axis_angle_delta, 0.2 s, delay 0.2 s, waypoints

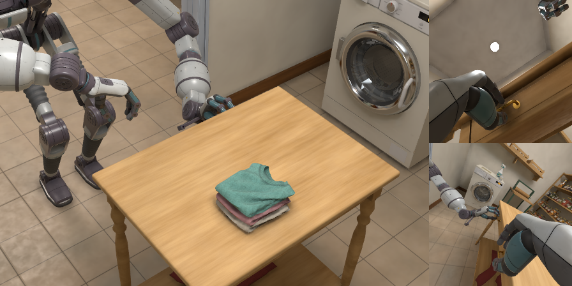R 667 -81 885, 4 12 -99, 30 94 13, 35, tips 22 30 153, 30 85 154, 6 85 154. L 745 303 728, 100 2 0, 0 1 -100, 25, tips 21 -37 153, 30 -79 155, 5 -86 156. Base. Camera 1979 -773 2073, -58 47 -66, 61 79 3

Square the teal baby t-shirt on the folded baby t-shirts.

right position: -0.1 -0.1 0.0; rotation: 0.83 -0.54 0.09 0.5; gripper: 3.5; thumb: 0.0 0.0 0.0; index: 0.0 0.0 0.0; middle: 0.0 0.1 0.1
left position: -0.5 0.0 0.0; rotation: -0.10 -0.44 -0.89 0.7; gripper: 2.2; thumb: 0.0 0.0 0.0; index: 0.0 0.0 0.0; middle: 0.0 0.6 -0.1
base: 0.1 -0.1 0.0
